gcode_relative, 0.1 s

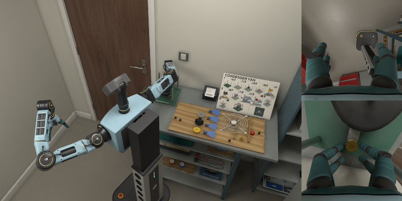R 253 -722 42, -5 6 -100, 82 57 -1, 36, tips 18 -26 131, 19 26 131, -19 26 131, -19 -26 131. L 339 321 314, 0 0 -100, 0 -100 0, 112, tips 19 66 131, 19 -66 131, -19 -66 131, -19 66 131. Base. Camera -752 657 1457, 48 -54 -69, -77 -64 -4

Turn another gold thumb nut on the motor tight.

T1 G91 G1 X0.4 Y-0.1 Z0.0 A0.1 B0.2 C0.9 S23.9
